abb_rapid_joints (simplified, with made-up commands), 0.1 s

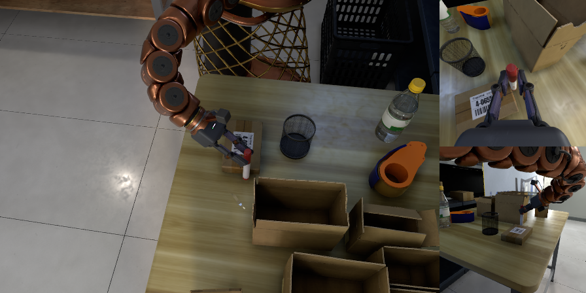R joints 62 28 15 3 52 32 75, 384 -665 114, 81 16 -56, 20 -98 1, 19. Torso joints 560. Camera 631 -1029 891, -34 39 -86, 79 61 -4
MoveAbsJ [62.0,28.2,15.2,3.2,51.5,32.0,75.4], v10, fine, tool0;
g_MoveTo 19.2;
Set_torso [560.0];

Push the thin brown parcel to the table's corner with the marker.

MoveAbsJ [61.2,27.3,16.8,4.3,48.8,32.7,71.7], v150, fine, tool0;
g_MoveTo 0.3;
